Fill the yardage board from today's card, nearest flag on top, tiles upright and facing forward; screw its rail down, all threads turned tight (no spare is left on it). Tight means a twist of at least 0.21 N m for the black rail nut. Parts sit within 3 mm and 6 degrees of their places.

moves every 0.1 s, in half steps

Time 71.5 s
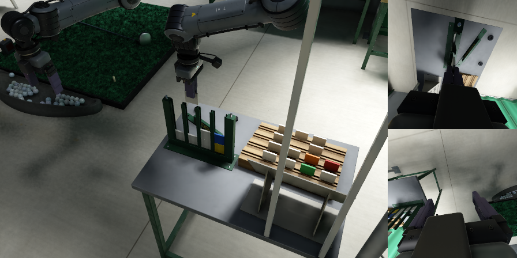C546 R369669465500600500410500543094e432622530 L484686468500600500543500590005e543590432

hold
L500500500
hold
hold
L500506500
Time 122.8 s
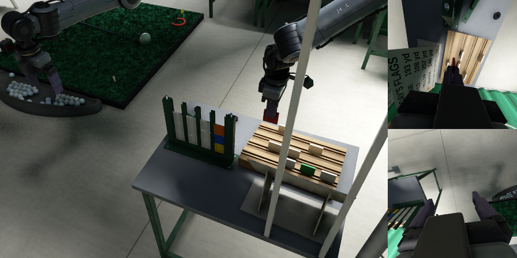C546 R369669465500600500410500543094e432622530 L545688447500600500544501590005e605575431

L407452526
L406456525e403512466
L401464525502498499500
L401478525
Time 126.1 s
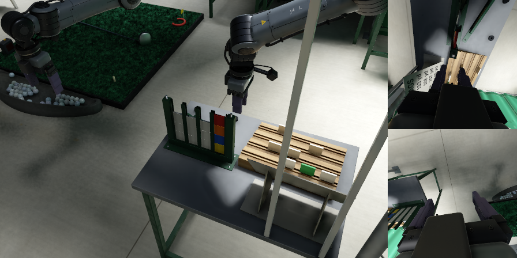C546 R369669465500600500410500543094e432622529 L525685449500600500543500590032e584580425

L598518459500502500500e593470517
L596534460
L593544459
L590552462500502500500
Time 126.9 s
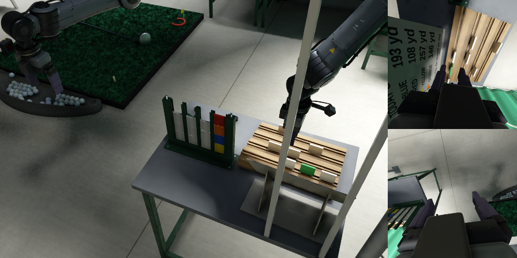C546 R369669465500600500410500543094e432622530 L565706431500600500545499589032e609575434

L581562463e505516511
L583564466e501522512
L582562464e495526511
L579558464498502501500e491530511
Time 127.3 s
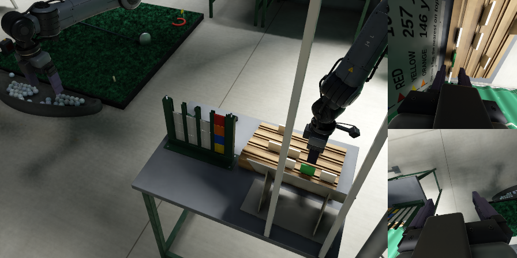C546 R369669465500600500410500543094e432623530 L583720423500600501546499589032e609580437

L579552467
L562536473
L541518482
L518506491
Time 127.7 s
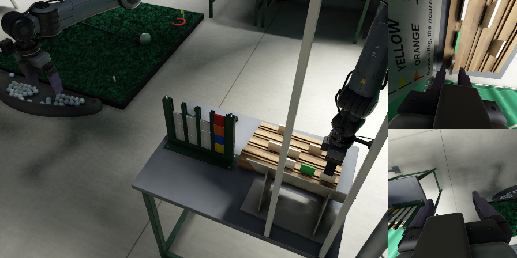C546 R369669465500600500410500543094e432622530 L595727418500600500547500588032e607585439

L506502498
hold
hold
L499520498
L499540498500500500468
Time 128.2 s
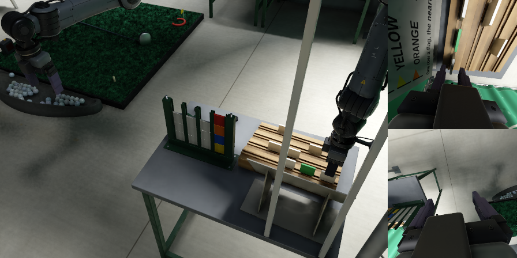C546 R369669465500600500410500543094e432622530 L595729418500600500547500589032e606587439

L497540502
L499528503
L502514499
hold
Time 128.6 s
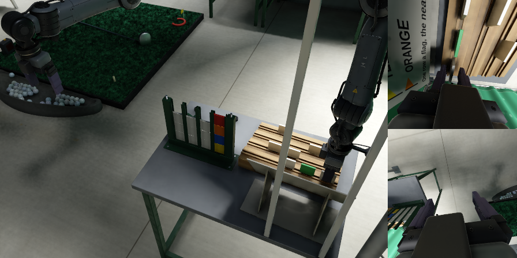C546 R369669465500600500410500543094e432622530 L594735418500600500547500588024e601593441

hold
hold
hold
hold
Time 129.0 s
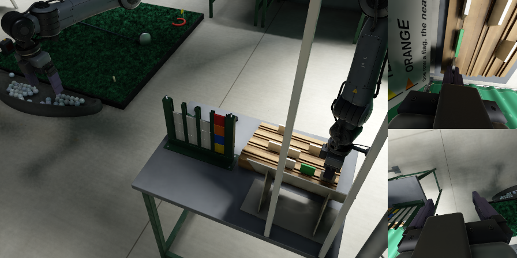C546 R369669465500600500410500543094e432622530 L595735418500600500547500588005e601593441

L500482500
L498462501
L496434501
L487412506e554422483
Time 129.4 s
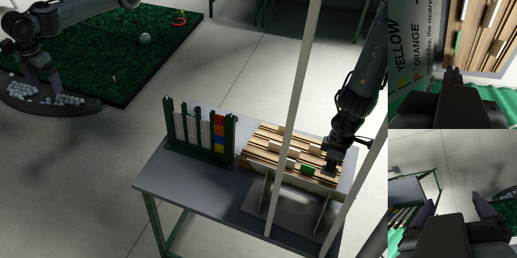C546 R369669465500600500410500543094e432622530 L594724419500600500547500588005e608586439

L472402512
L457406519
L443412526502498499500
L435420529
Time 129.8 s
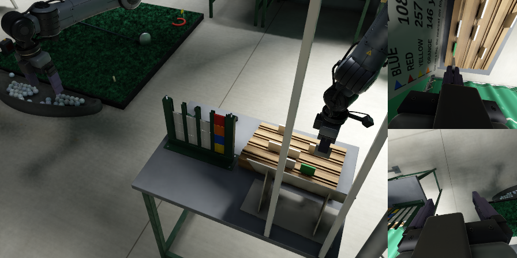C546 R369669465500600500410500543094e432623529 L584704423500600500546500589005e618570439

L427428532
L420436535
L415444538501498502500e484490484
L410450538e472496476
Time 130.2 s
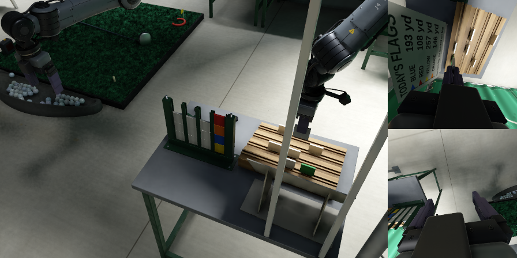C546 R369669465500600500410500543094e432622529 L566690431500600500545500589005e618566437

L410456541
L407462541
L405468542
L404474543502498499500
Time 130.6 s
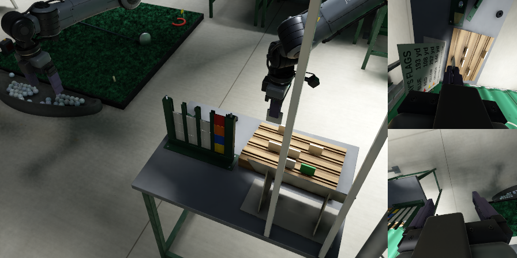C546 R369669465500600500410500543094e432622530 L545682440500600500545500589005e608569431

L402482544e410528462
L402488544e400528466
L402492544e397532475
L402500544500498500500e393534485
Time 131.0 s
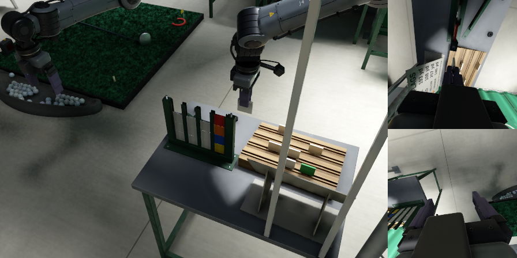C546 R369669465500600500410500543094e432622530 L524680450500600501544500590005e588575424

L401508542
L402514544
L406520543
L413524539
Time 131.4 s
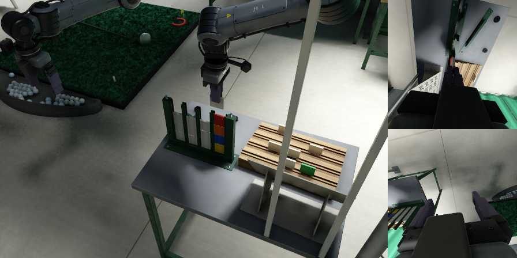C546 R369669465500600500410500543094e432622530 L503683459500600501543499590005e564584425

L435522529
L459516518498498501500
L483508507
hold
